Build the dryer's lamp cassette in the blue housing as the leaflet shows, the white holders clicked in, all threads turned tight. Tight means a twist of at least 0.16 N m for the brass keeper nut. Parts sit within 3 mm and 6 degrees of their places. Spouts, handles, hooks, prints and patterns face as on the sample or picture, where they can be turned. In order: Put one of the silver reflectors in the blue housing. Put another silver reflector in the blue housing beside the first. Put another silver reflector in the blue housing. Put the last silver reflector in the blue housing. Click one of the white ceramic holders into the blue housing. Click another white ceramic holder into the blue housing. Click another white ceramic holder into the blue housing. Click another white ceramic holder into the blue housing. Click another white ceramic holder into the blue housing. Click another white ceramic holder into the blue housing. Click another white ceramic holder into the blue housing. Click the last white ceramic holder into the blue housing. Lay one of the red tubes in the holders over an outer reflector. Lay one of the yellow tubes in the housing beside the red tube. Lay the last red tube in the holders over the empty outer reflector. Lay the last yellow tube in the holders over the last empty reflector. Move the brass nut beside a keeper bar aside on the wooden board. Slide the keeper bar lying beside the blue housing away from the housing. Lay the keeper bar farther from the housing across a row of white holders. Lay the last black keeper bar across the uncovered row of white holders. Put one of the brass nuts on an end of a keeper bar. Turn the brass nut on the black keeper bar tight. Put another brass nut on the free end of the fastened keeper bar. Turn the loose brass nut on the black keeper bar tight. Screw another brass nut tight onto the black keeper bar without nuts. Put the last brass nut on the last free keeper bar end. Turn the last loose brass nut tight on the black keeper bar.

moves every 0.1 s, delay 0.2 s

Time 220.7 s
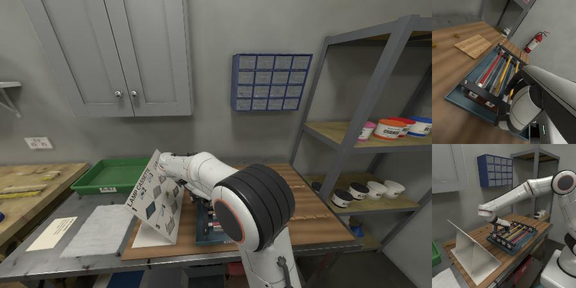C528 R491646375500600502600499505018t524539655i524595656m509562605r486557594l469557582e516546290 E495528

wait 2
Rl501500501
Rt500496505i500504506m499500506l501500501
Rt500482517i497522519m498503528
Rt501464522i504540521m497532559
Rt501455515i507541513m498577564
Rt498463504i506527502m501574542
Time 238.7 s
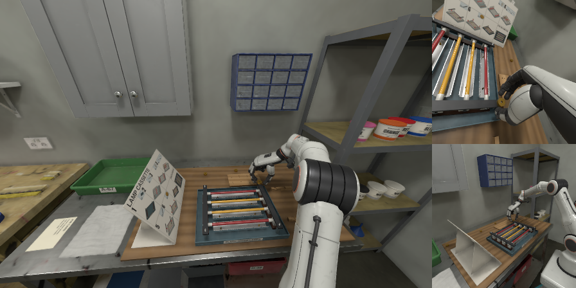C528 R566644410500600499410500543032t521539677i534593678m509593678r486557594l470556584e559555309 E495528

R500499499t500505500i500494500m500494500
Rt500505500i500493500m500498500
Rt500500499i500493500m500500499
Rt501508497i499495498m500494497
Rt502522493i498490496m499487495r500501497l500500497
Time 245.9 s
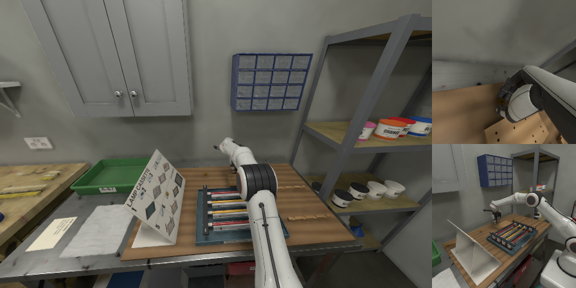C528 R539661459501600501565498576017t521547677i534584678m509586678r486557591l470556582e531572330 E495528

R501497499r500501496l501501497
R501485498r500501496l500501497
R502472494
R504461485500501500500t501510497r500501496l500501497
R508459475500502500500
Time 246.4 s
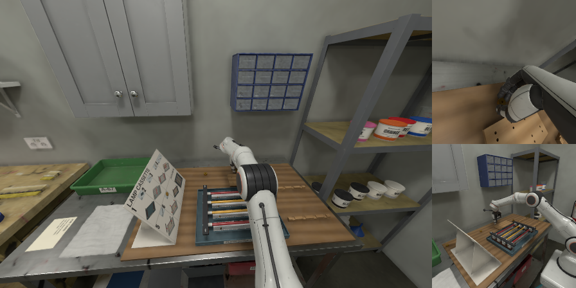C528 R539659459501600501565498576017t522547677i534584678m509586678r486558585l470558577e531571329 E495528

R511462464500502500500t501511497i499495498r500501497l500501497
R513471456499503500500t501512497m499494498r499502498
R514480453499504500500t501513496i499494498m499493497
R514486451499503500500r499502499
R515490449498503500500
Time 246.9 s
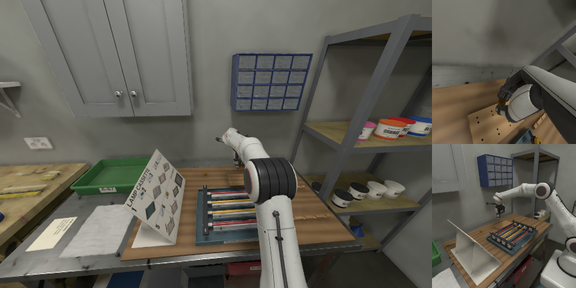C528 R544640444501600503568497573017t522547677i534584678m509586678r486559580l469559573e533556314 E495528

R516493448498504500500m500493498
R515496448498504500500
R515498447498503500500
R515500447499503500500
R516501448499504500500
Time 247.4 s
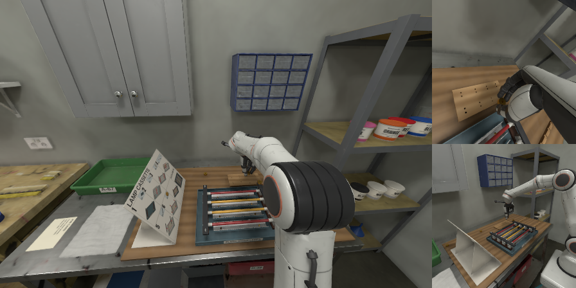C528 R551635417501600503573497569016t522547676i534584678m509586678r485561580l469559572e536543290 E495528

R516502447498504500500
R515502448498504500500
R515502448498504500500
R516502447498504500500
R515502449498503500500
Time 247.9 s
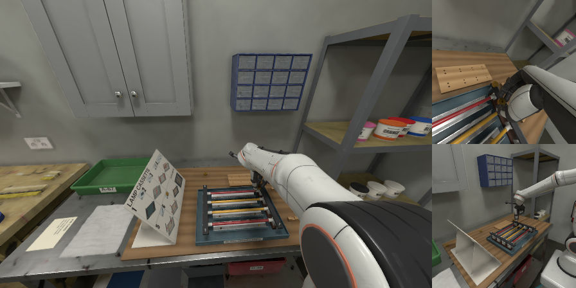C528 R559636389501600503577497564016t522547676i534584678m509586678r485561580l469559572e538538264 E495528

R515502448498503500500
R515503448499504499500
R515504449499504499500
R512508460498503500500
R509511470498502500500
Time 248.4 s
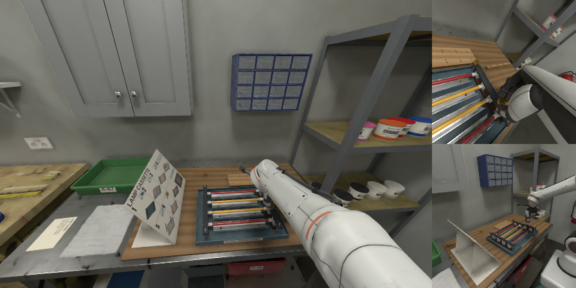C527 R567637360501600503581497559016t522547676i534584678m509586678r485561580l469559572e537541237 E495528

R505508485
hold
hold
Rt501509498i499496499m500494497
hold
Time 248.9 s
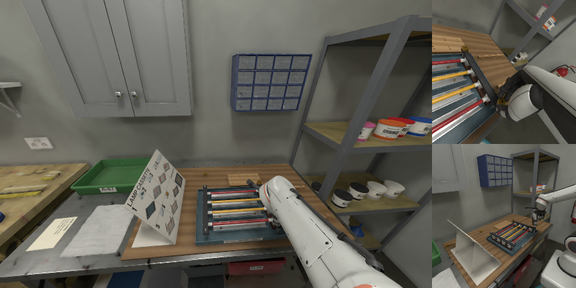C527 R571640347501600502583498556016t522547676i534584678m509586678r485561580l469559572e534545225 E495528

hold
hold
R500500501
hold
hold
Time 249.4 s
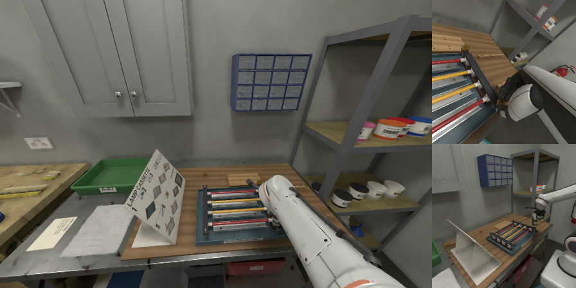C527 R571640347501600501583498556017t522546677i534584678m509585678r485561580l469559572e535545226 E495528

Rt501511497i499495499
hold
R501502500
R502505501499500500500
R502508501
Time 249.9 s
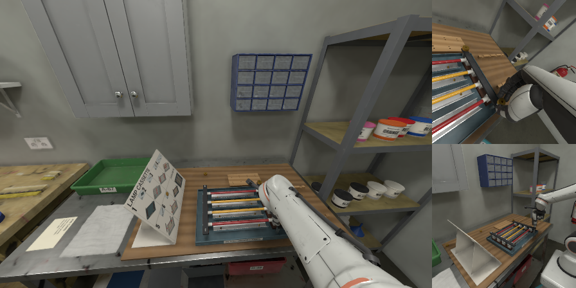C527 R571640347501600501583498556017t522547677i534584678m509585678r485561580l469559572e535545226 E495528

R501508501
R500507500t501513497i499495498
Rt500511497
Rt500512497
Rt500514496m499494498
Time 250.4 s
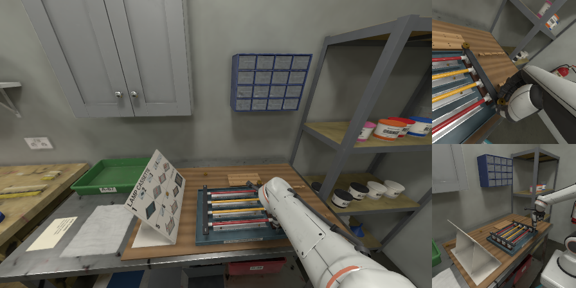C527 R571644348501600500583499556017t523546677i534584678m509585677r485561580l469559572e535544228 E495528

hold
Rt500507498i499497499m500497499
Rt500499500i500499500m501500500
R501500500i500501500m501501500
Rt500498500i500502500m500502500
Rt500498500i500503500m500503500
Rt500498500i500503500m500503500
Rt500494500i500508500m500507500r500499502l501498504
Rt499495500r500497509l500498504
R502498501t499497500r500499507l501497508
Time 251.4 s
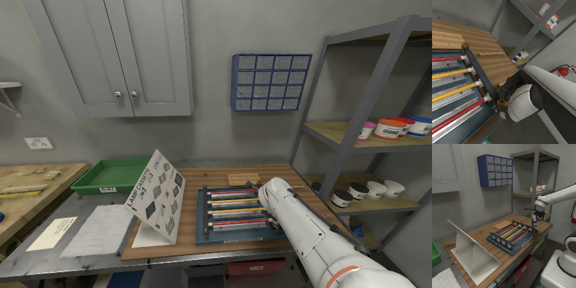C527 R571644348501600500583499556023t522543677i534587678m509588678r485561580l469559572e535544229 E495528

R506494504499500501500r500499504l500499505
R506493510499500502500r500500503l501500505
R503497517r500500503l501500502
R504499520r500500503l501500502
R512500517t501505499r500500503l500500502
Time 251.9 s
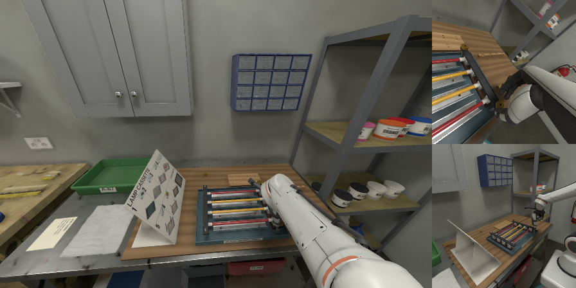C527 R573642351500600499583501556037t520535678i534594678m509594678r486558588l469557581e534542234 E495528

R518500508t501506498r500500503l500500502
R521500498t499506498r500499502
R517501487t496505498r500499502l501499501
R509500480500500499500t495502500l501499501
R499500479t498499501
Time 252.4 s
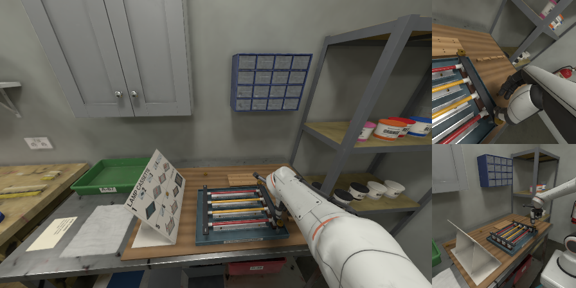C528 R580642355499600499583501556032t523541676i534594678m509594678r486558593l469556584e533541238 E495528

R489500483t498496501
R482501491t499493502
R480501501t500493501
R484501512
R491502519t503495501
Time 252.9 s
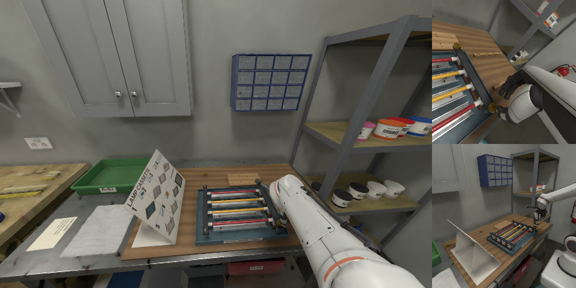C527 R577642347500600499583500556030t519543676i534594678m509594678r486557594l470555585e532544230 E495528

R501502521
R511501518t505500501
R518502509t504503500
R521502499t502505500
R518502489t498507499
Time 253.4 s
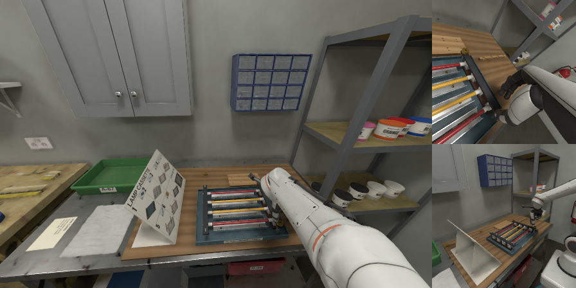C527 R575642355500600498583501556040t521533677i534594678m509594678r486557594l470555585e535541238 E495528

R511501480t492508499
R500501477t490501499
R490501482t492497500
R482502491t494492501
R479501501t498493501
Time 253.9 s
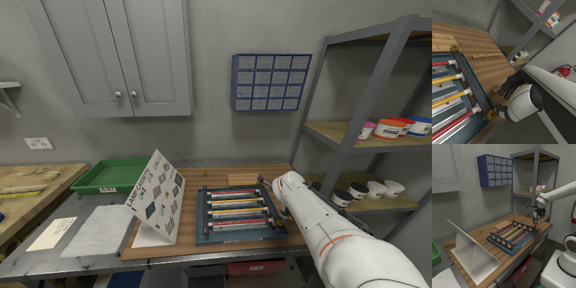C527 R580642349500600499583501556026t522547675i534594678m509594678r486557594l470555585e531543232 E495528

R484501511t500492502
R492501519t503493502
R501502520
R511502517t506499501
R518502509t506502500
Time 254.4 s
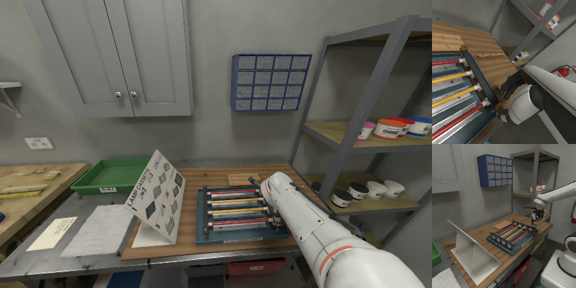C527 R573642353500600499583500556037t516535677i534594678m509594678r486557594l470555585e535541236 E495528

R522503499t504506499
R519503489t500509498
R512502480t493509498
R501502477t491503499
R489501481t492498501
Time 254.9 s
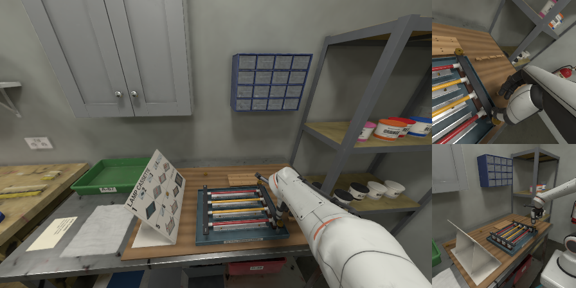C528 R581642353499600498583502556032t527541676i534594678m509594678r486557594l470555585e532541236 E495528

R482502490t493493502
R478503499t495487503
R481501505t499487503
R487502502t502489502
R493503498t504491502
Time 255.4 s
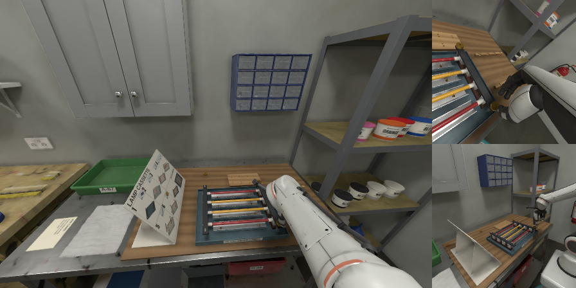C527 R575643348500600499583500556028t517545675i534594678m509594678r486557594l470555585e533544230 E495528

R498502498t503500500
R499502499t503504499
R500501500
hold
hold
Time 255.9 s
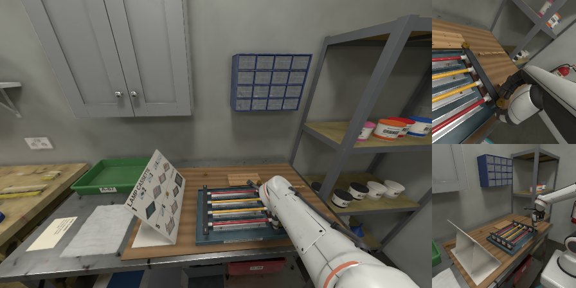C527 R571644348500600499583500556037t520536677i534594678m509594678r486557594l470555585e535544229 E495528

hold
R500500500t500504500i500495500m500495500
R500501500
Ri500495500m500495500
Rt500504500i500495500m500495500
Ri500495500m500495500
